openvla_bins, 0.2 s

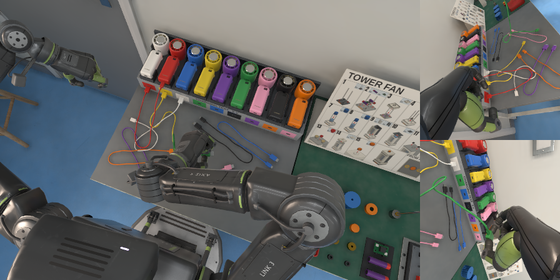R -4 37 729, 59 26 76, 4 -95 30, 4, tips 18 34 106, 18 62 108, 7 45 63, -10 43 56, -22 42 51. L -353 -160 819, 0 32 95, -100 -7 3, 26, tips 16 -19 106, 16 -75 107, 6 -44 74, -10 -40 66, -21 -39 59. Base. Camera 951, 1 -32 -95

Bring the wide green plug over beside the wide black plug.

131 114 115 130 118 83 0 128 128 128 128 128 128 128 128 128 128 128 128 128 128 128 128 128 128 128 128 128 68 128 128 128 128 128 128 128 128 128 128 128 128 128 128 128 128 128 128
